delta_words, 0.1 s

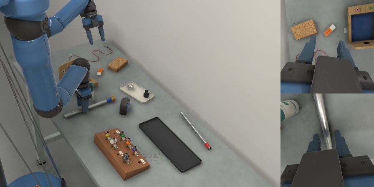R -198 1112 1312, 0 100 1, 55 0 -83, 37. L -162 956 1654, 24 94 -24, -87 10 -48, 54. Base. Camera 1945, 4 61 79, 100 -6 0

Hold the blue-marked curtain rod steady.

R left 3 down 17 near 2 tipaway 0 close 37 L down 1 away 1 B500500500
